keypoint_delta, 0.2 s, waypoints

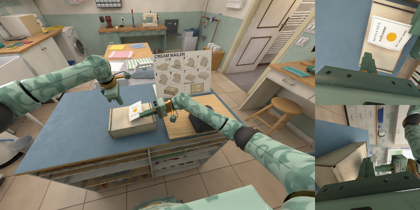R -76 406 326, -95 23 -23, -19 -96 -19, 0. L -193 387 397, 11 99 12, 24 9 -97, 0. Base. Head -12 46. Camera 523, 0 72 70, 100 0 0

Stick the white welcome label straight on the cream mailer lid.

R499512499501504501499496499 L537510510499501499497500508 B500500500 E504501
